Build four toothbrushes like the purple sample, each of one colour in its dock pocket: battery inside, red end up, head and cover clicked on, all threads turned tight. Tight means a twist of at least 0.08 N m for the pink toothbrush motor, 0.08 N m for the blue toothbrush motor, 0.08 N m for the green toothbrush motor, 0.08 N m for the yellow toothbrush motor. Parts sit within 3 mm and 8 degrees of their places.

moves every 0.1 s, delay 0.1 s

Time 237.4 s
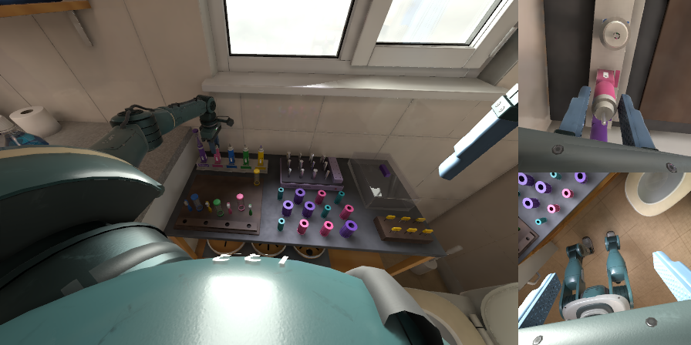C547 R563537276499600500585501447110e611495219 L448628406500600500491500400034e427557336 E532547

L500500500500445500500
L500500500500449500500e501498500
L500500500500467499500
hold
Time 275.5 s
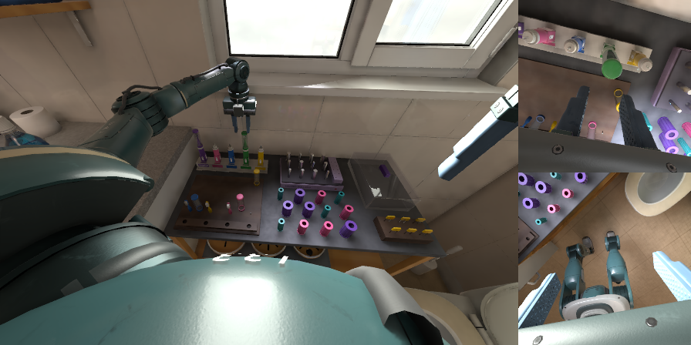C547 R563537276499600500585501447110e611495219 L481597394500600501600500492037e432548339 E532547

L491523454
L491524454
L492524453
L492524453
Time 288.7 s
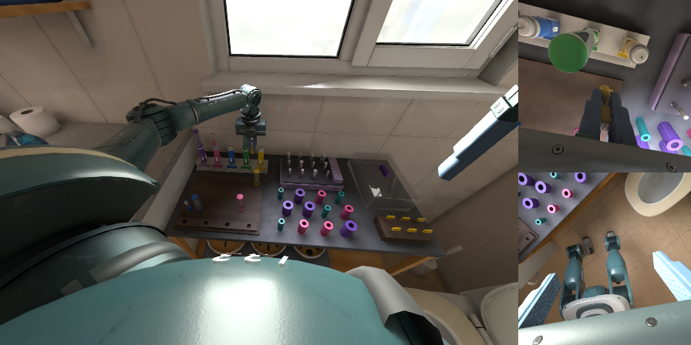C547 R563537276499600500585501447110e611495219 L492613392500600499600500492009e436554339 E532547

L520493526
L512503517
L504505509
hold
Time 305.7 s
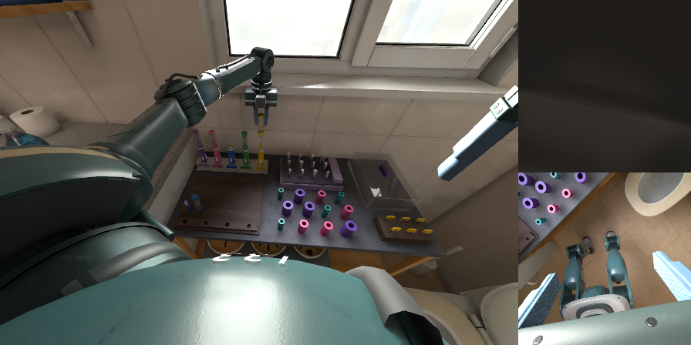C547 R563537276499600500585501447110e611495219 L500592402500600500600500492025e455543342 E532547

L500515500
L500521500
L500525500
L500526501
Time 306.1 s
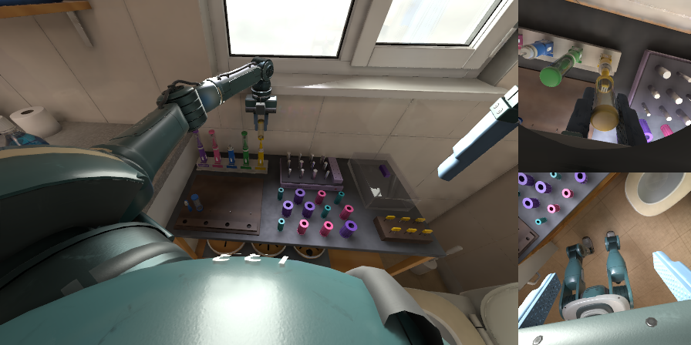C547 R563537276499600500585501447110e611495219 L500599402500600500600500492025e455546342 E532547

L500526501
L500523500
L500518500
L500513500
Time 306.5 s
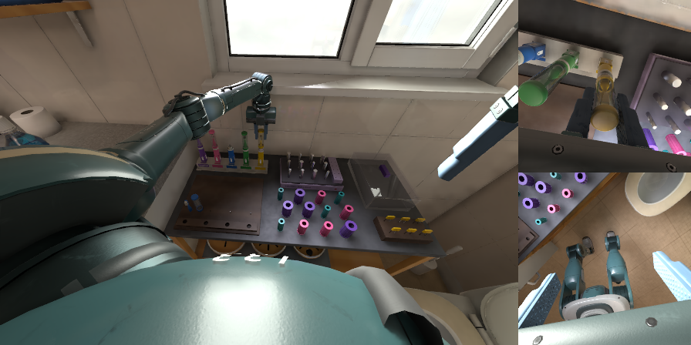C547 R563537276499600500585501447110e611495219 L500610402500600500600500492025e457551341 E532547

L500509500
L500505500
hold
hold
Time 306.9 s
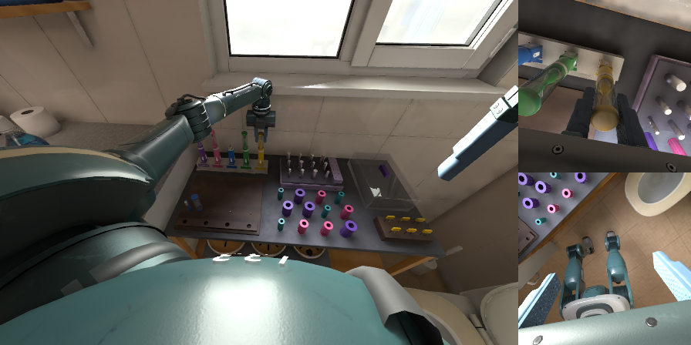C547 R563537276499600501585501447110e611495219 L500612402500600500600500492025e457553341 E532547

hold
hold
hold
L500507500500500500490
L500511500
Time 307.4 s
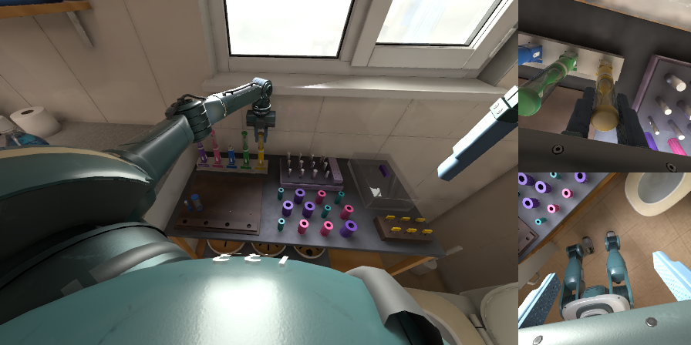C547 R563537276499600501585501447110e611495219 L500612402500600500600500492025e457553341 E532547

L499516499
L499519500
L499519500
hold
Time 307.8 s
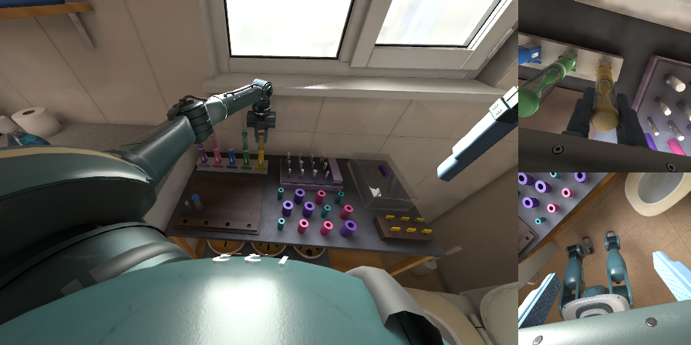C547 R563537276499600501585501447110e611495220 L501613403501600501600500492025e458553342 E532547

hold
hold
L498510500499500501512
L498500500
L500482500500500500500
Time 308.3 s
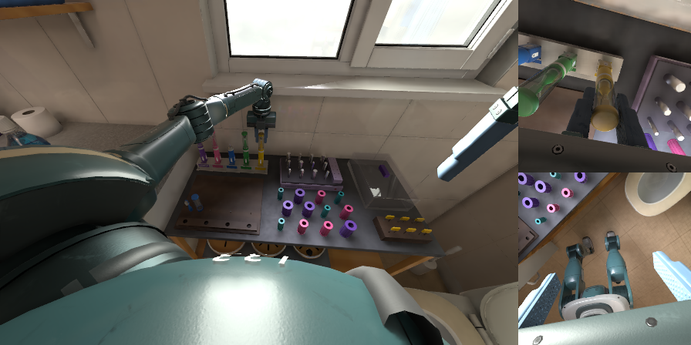C547 R563537276499600501585501447110e611495219 L500613403500600500600500492027e459553341 E532547

L500460499e489481504
L496452495e484478504
L490454491500501500500e476480503
L479474481499507499500
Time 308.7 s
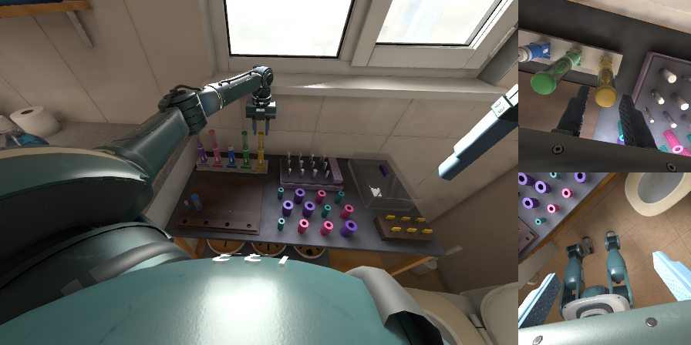C547 R563537276499600501585501447110e611495219 L500600401500600500600500492037e454547342 E532547

L468499469499512500500
L462515463499513500500
L462521463500513500500
L463523463500512500500
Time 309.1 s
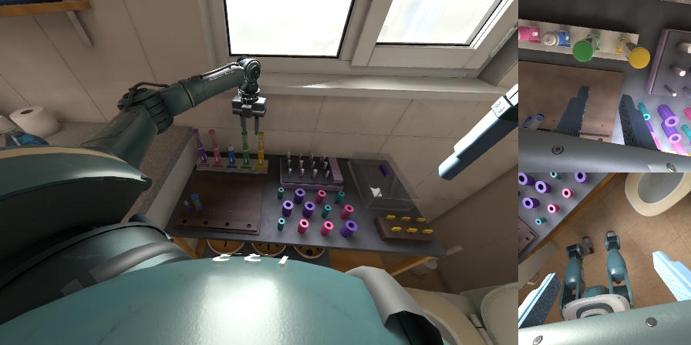C547 R563537276499600500585501447110e611495219 L488596390500600500598500478037e433547340 E532547

L463524463499512500500
L462523463499512500500
L462523463499513500500
L463523463499513500500
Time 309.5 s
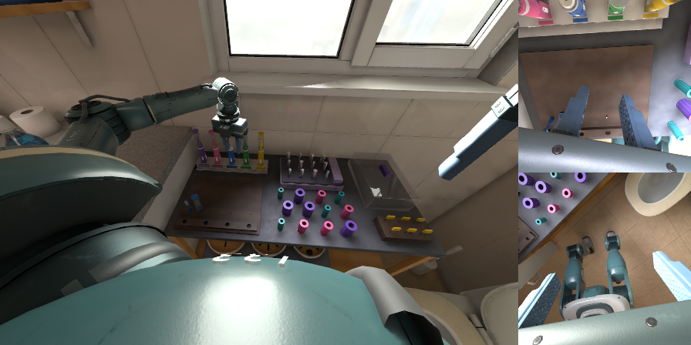C547 R563537276499600500585501447110e611495219 L469607372500600501591501459037e406549327 E532547

L463523464499512500500
L463522464500512500500
L462522464500512500500
L463521464500511500500
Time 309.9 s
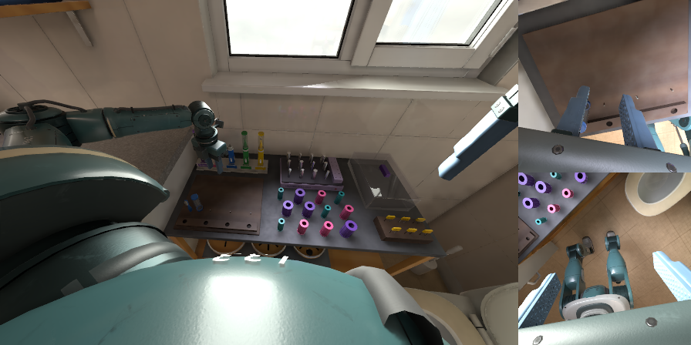C547 R563537276499600500585501447110e611495219 L456615359500600501583500445037e395545318 E532547

L466520467499511500500
L471517472499510500500
L478513479500507500500
L488507489
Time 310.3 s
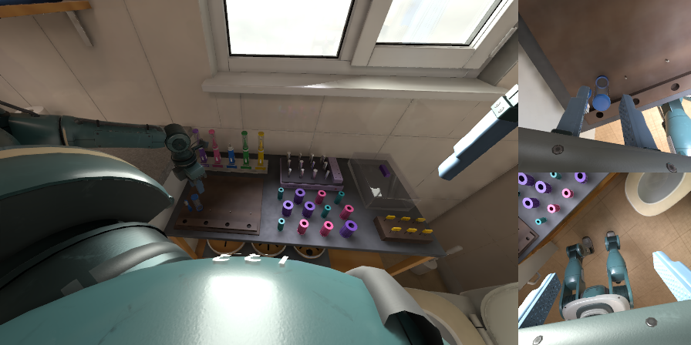C547 R563537276499600500585501447110e611495219 L441624345500600500573500432037e386536306 E532547

hold
L500501500
hold
L501502500
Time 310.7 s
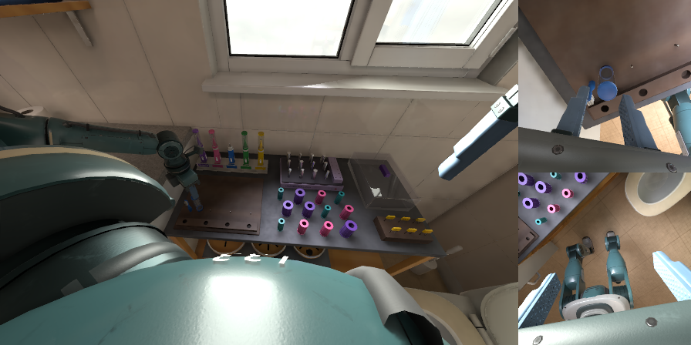C547 R563537276499600500585501447110e611495219 L438626342500600500571500430037e384534304 E532547

L501509499
L502519498
L501525498
L501525500
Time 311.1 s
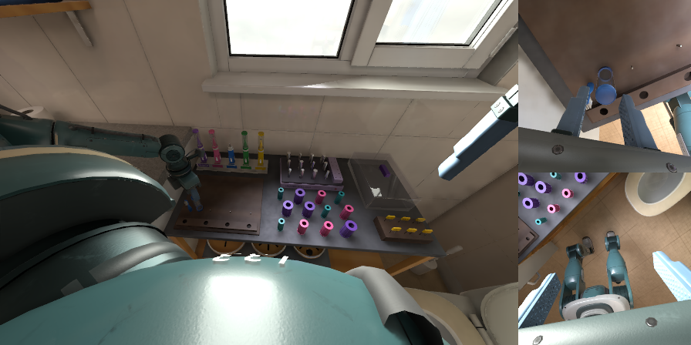C547 R563537276499600500585501447110e611495219 L439630341500600500571500430037e385536306 E532547

L500521500
L500515500500501500500
L500509499
hold
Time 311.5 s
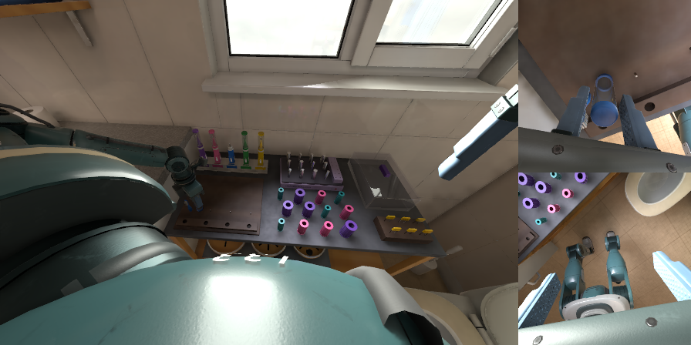C547 R563537276499600500585501447110e611495219 L439639341500600500571500430037e387540309 E532547

hold
hold
L500499501500500500485
hold
hold
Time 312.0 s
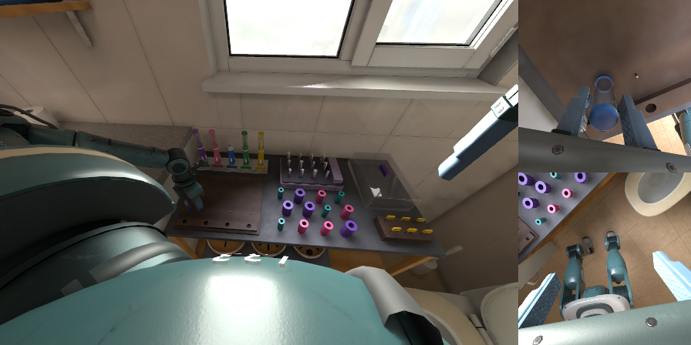C547 R563537276499600500585501447110e611495219 L439639341500600500571500430029e387540309 E532547

hold
L501495500
L502486500500500500497
L507483503500500500497
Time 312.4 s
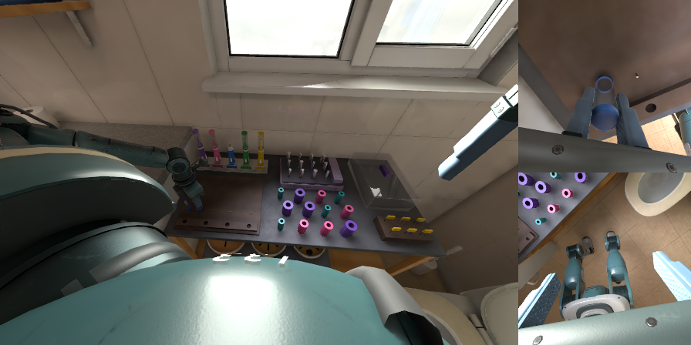C547 R563537276499600500585501447110e611495219 L439639341500600500571500430025e387540309 E532547

L515489506500500500497
L518498507500500500497
L512506505
L506508502
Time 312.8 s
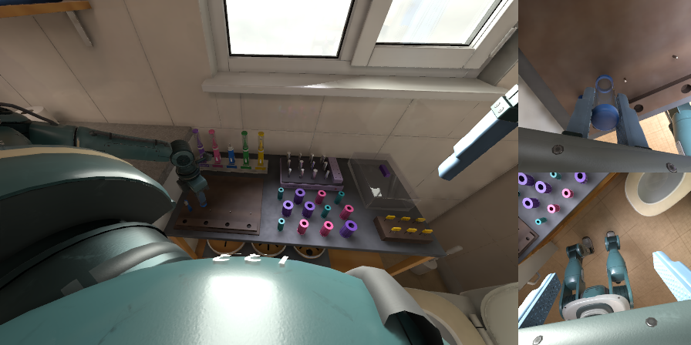C547 R563537276499600500585501447110e611495219 L444634343500600500571500430025e388541310 E532547

hold
hold
hold
hold
L500501500
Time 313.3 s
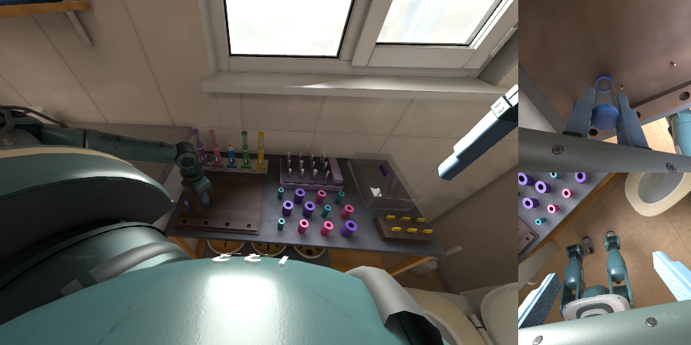C547 R563537276499600500585501447110e611495219 L445636344500600500571500430025e389543311 E532547

L500503500
L500505500
L500505500
L500506500
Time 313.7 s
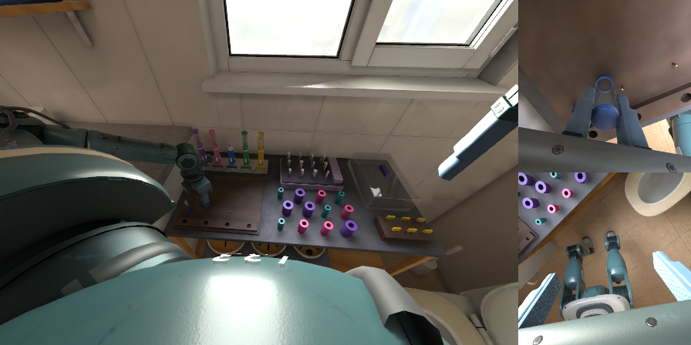C547 R563537276499600500585501447110e611495219 L445637344500600500571500430025e390543312 E532547

L500506500
L500506500
L499506500
L500500500
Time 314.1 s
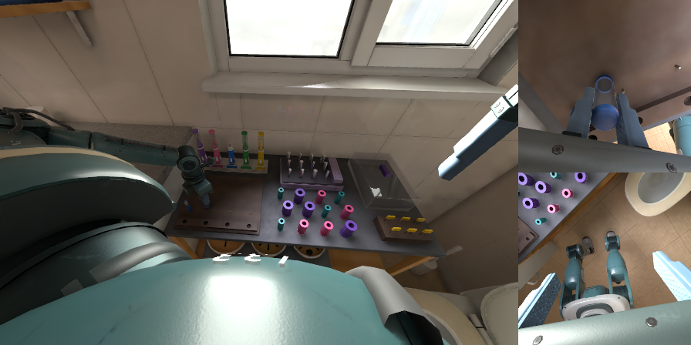C547 R563537276499600501585501447110e611495219 L445639344500600500571500430025e390544312 E532547

hold
hold
hold
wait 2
L500500500500500500512
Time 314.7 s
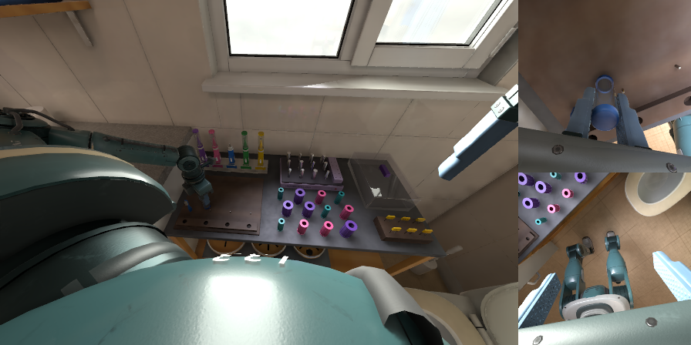C547 R563537276499600500585501447110e611495219 L445639344500600500571500430025e390544312 E532547

hold
hold
hold
L499499500
L499488500
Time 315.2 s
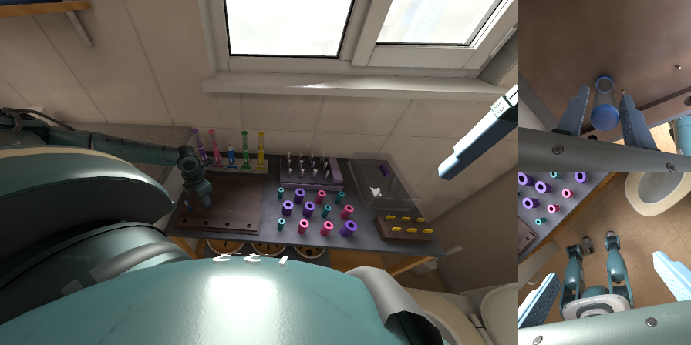C547 R563537276499600500585501447110e611495219 L445639344500600500571500430037e390544312 E532547

L500474500
L499464499500498500500
L497462499500495500500
L491477498500486500500
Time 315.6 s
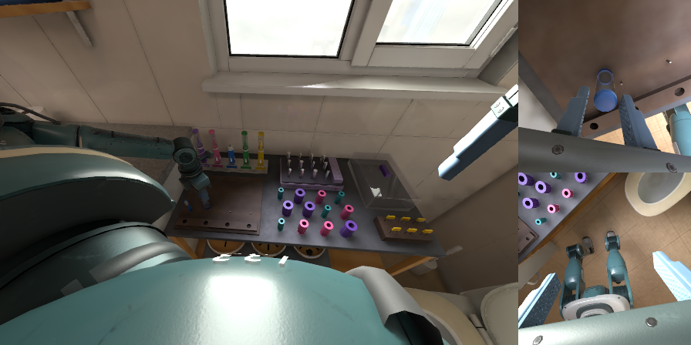C547 R563537276499600500585501447110e611495219 L445630344500600500572500430037e388540310 E532547

L485498496499476500500
L479507494499471500500
L475504494500470500500
L475500493500471500500
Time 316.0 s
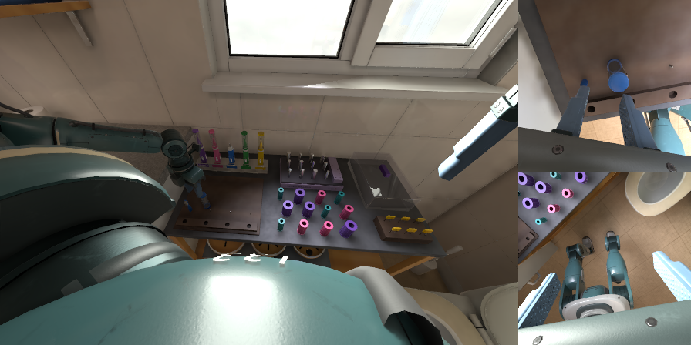C547 R563537276499600500585501447110e611495219 L438626342500600500592500460037e384533303 E532547

L477500493500473500500
L485500496500482500500
L494500499500492500500
L499500500
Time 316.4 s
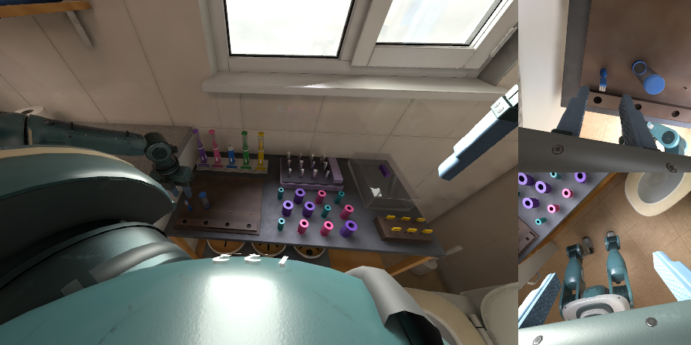C547 R563537276499600500585501447110e611495219 L430626340500600500600500490037e382529300 E532547

hold
L500501500500501500488
L500511500
L500525500
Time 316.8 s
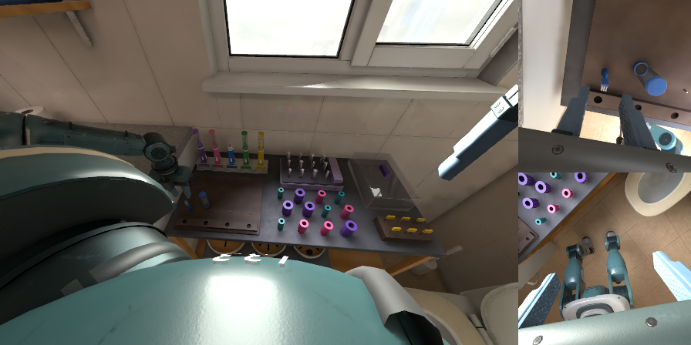C547 R563537276499600500585501447110e611495219 L430626340500600500600500492032e382529299 E532547

L501534500
L500536500
L500532500
L500524500
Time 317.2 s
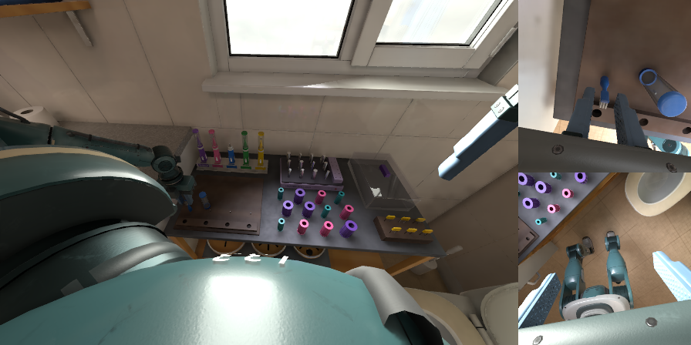C547 R563537276499600500585501447110e611495219 L430638340500600500600500492025e385535305 E532547

L500514501
hold
hold
hold
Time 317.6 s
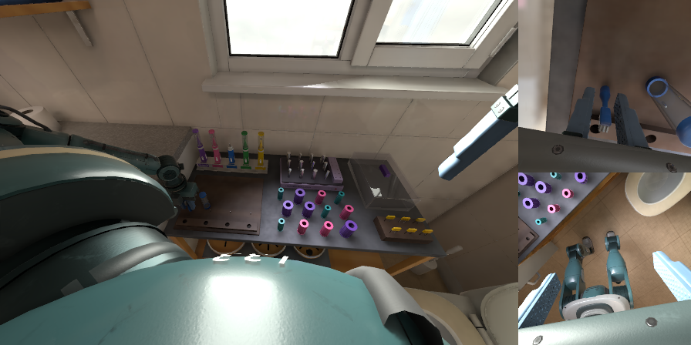C547 R563537276499600500585501447110e611495219 L430645340500600500600500492025e386539307 E532547

hold
L500500500500500500475
hold
hold
hold
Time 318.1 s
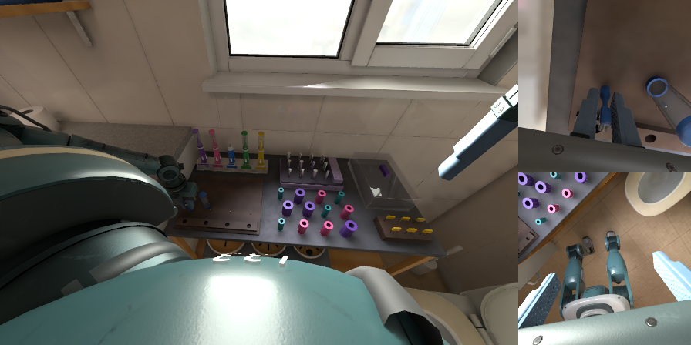C547 R563537276499600500585501447110e611495219 L430645340500600500600500492012e386539307 E532547

hold
hold
L500499500
L501488501
L503474504
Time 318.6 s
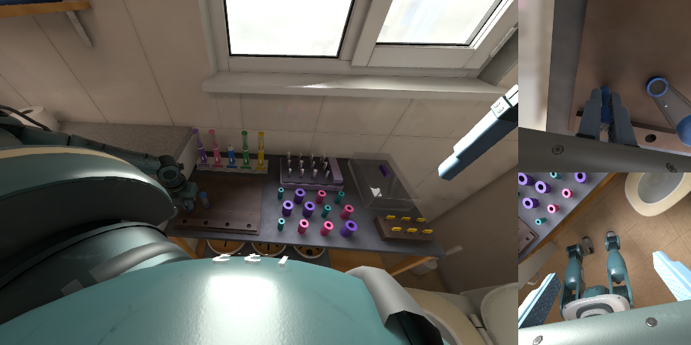C547 R563537276499600500585501447110e611495219 L430645340500600500600500492009e386539307 E532547

L509469516
L516471529
L521476539
L522480542
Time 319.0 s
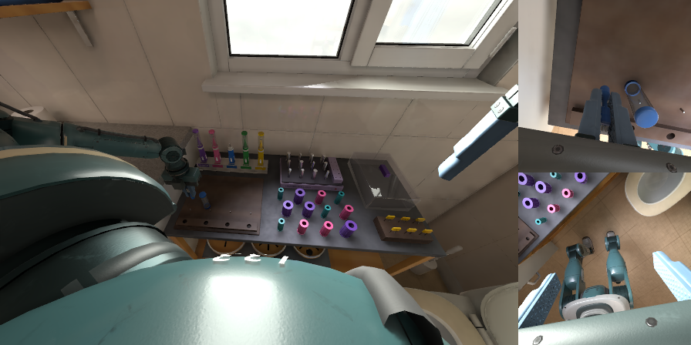C547 R563537276499600500585501447110e611495219 L435632349500600500600500492009e386537307 E532547

L523482543
L523483542
L524483542e524517525
L523482543e527513526
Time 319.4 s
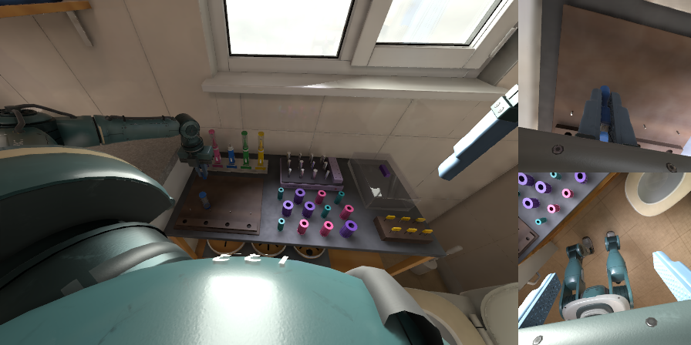C547 R563537276499600501585501447110e611495219 L446624369500600500600500492009e396547318 E532547

L523482543
L523482542
L523482542
L522482542
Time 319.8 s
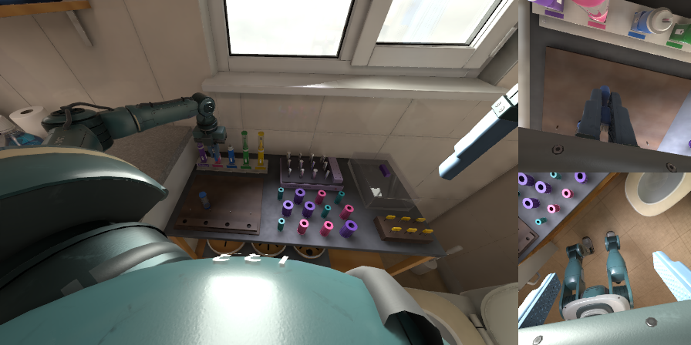C547 R563537276499600500585501447110e611495219 L455617385500600500600500491009e406551326 E532547

L522483540
L520485537
L515493529
L509502519
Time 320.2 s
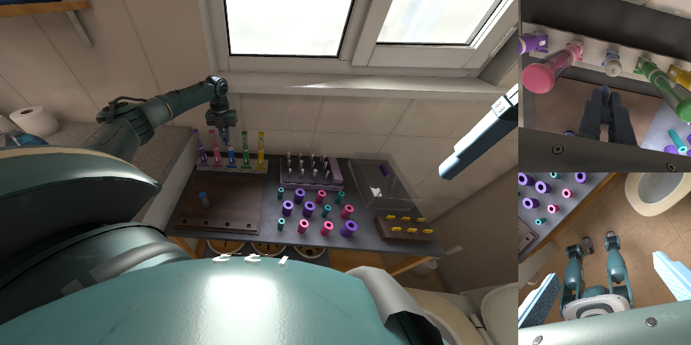C547 R563537276499600501585501447110e611495219 L464610401500600499600499491009e424552336 E532547

L504505509
L501503503
hold
hold
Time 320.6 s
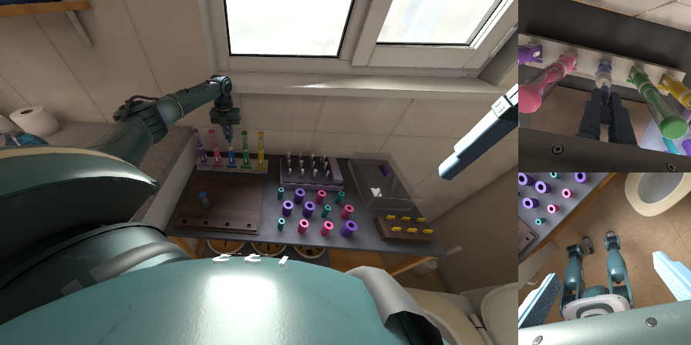C547 R563537276499600500585501447110e611495219 L466611405500600500600500491009e431553338 E532547

L499501500499499500500
L499503501498499500500
L499505501498500500500
L500507500
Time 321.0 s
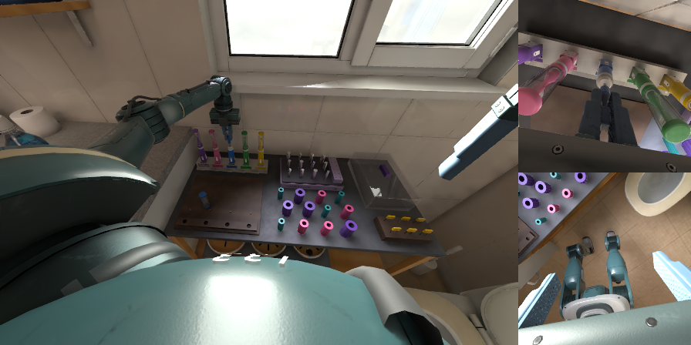C547 R563537276499600500585501447110e611495219 L465612405500600498600500492009e432553339 E532547

L500507500
L500505500
L500504500
hold
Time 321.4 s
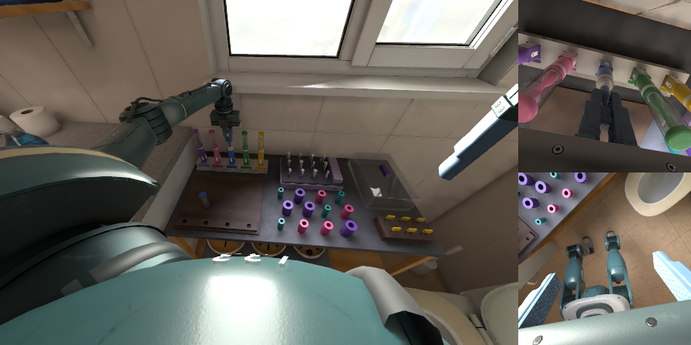C547 R563537276499600501585501447110e611495219 L465614405500600498600500492009e433554339 E532547

hold
hold
L499506500
L499510500
L499512500
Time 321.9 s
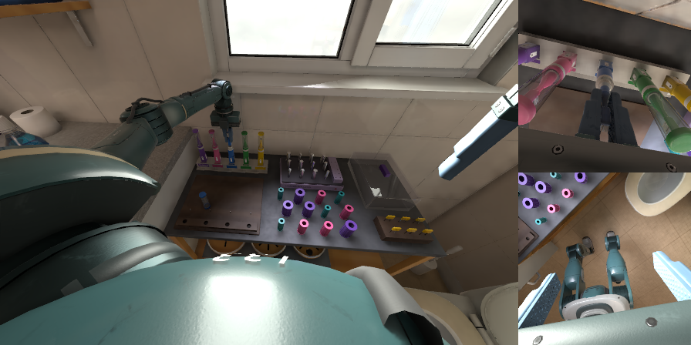C547 R563537276499600501585501447110e611495219 L465615405500600498600499492009e433554339 E532547

L499515500
L499518500500500501500
L499518500
L499518500
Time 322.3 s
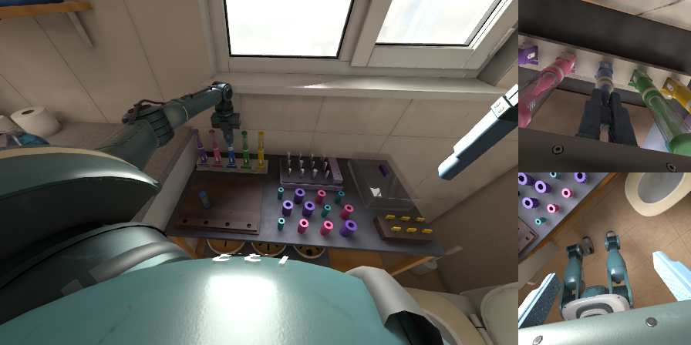C547 R563537276499600501585501447110e611495220 L466616406500600499600500492009e434555339 E532547

hold
hold
L499509499499501500528
L499500499e496496501
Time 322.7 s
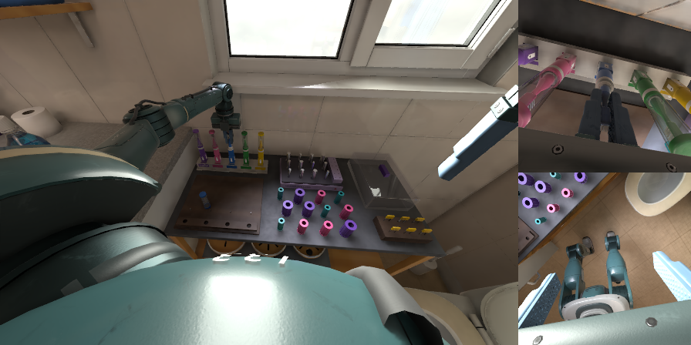C547 R563537276499600501585501447110e611495220 L465616406500600499600500492009e434555340 E532547

L499485500
L499465499501499500500
L497461488
L493468476501500500500
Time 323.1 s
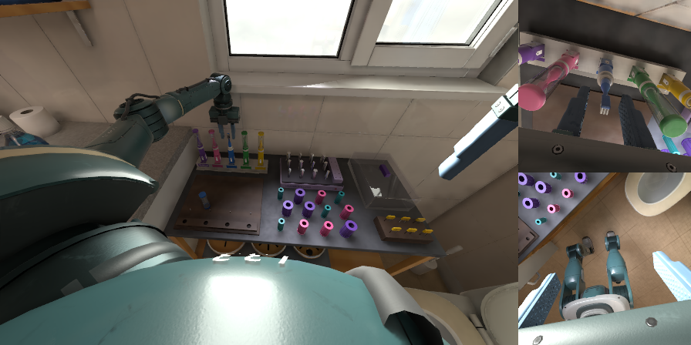C547 R563537276499600500585501447110e611495219 L465608405500600499600500492037e432552339 E532547

L488489465
L486509456
L485520452
L485522452
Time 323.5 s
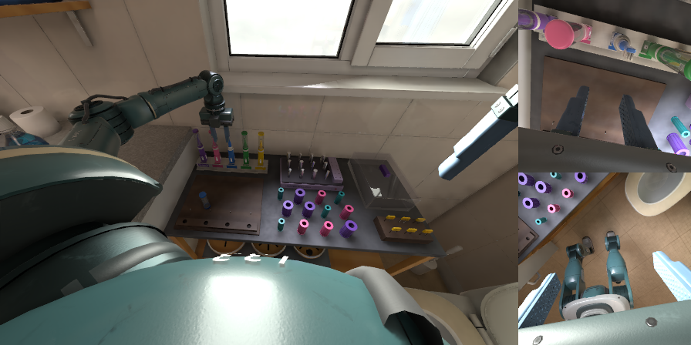C547 R563537276499600500585501447110e611495219 L459606386499600500600501492037e410550330 E532547

L485523452
L485523452
L485522452
L486522453
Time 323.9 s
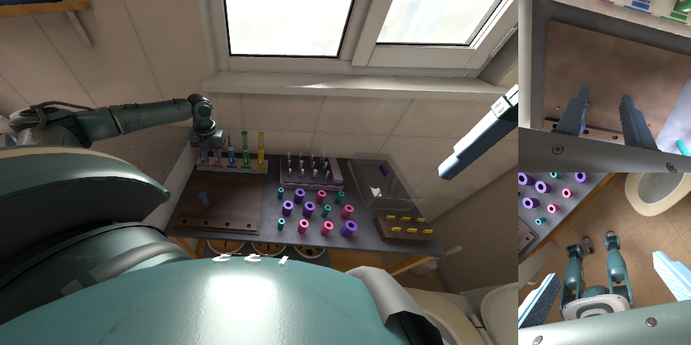C547 R563537276499600500585501447110e611495219 L453614368499600500600501492037e399548321 E532547

L486522454
L486520457
L488516464
L491512473
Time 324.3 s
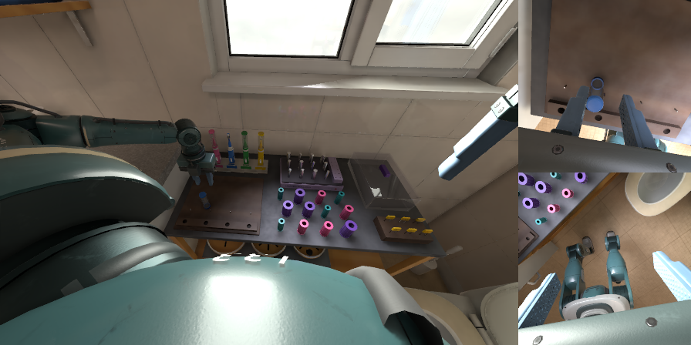C547 R563537276499600500585501447110e611495219 L447624348499600500600501492037e389540311 E532547

L496507485
hold
L499500500500500500500
L499500501
